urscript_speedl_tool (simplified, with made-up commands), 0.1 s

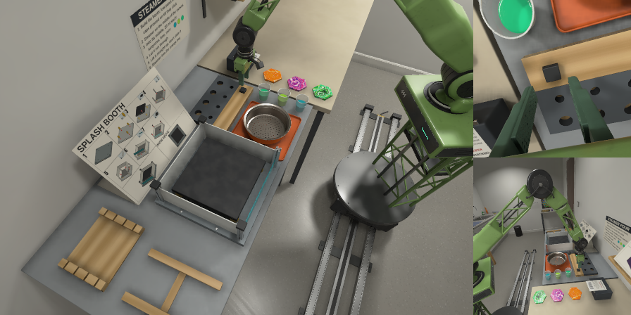R 47 850 949, 0 100 0, -43 0 -90, 42. Base. Camera 938, 1 84 54, 100 -2 0

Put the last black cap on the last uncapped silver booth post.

speedl(in_tool([-0.001, 0.000, 0.100, 0.00, 0.00, 0.00]), a=5)
rq_move(151)
set_base([0.000, 0.000, 0.00])
